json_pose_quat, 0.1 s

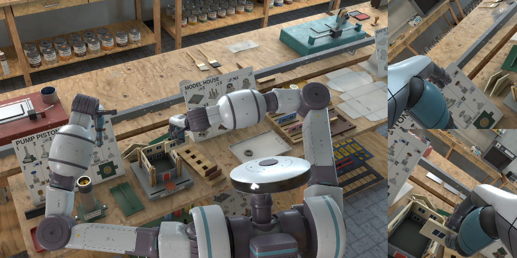R 631 219 244, 10 3 -99, 94 33 10, 1, tips 21 47 153, 33 68 155, 9 69 154. L 661 541 304, 0 0 -100, -100 0 0, 119, tips 22 14 152, 30 -130 154, 6 -130 154. Camera -663 388 1449, 74 -14 -66, -16 -99 3
{"right": {"position": [0.631, 0.219, 0.244], "rotation": [0.030, 0.576, 0.815, 0.042], "gripper": 0.001, "thumb": [0.021, 0.047, 0.153], "index": [0.033, 0.068, 0.155], "middle": [0.009, 0.069, 0.154]}, "left": {"position": [0.661, 0.541, 0.304], "rotation": [0.000, 0.707, -0.707, -0.001], "gripper": 0.119, "thumb": [0.022, 0.014, 0.152], "index": [0.030, -0.130, 0.154], "middle": [0.006, -0.130, 0.154]}}

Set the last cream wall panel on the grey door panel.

{"right": {"position": [0.610, 0.257, 0.230], "rotation": [0.026, 0.577, 0.815, 0.041], "gripper": 0.000, "thumb": [0.023, 0.060, 0.148], "index": [0.032, 0.062, 0.152], "middle": [0.008, 0.063, 0.151]}, "left": {"rotation": [0.000, 0.707, -0.707, 0.000]}}
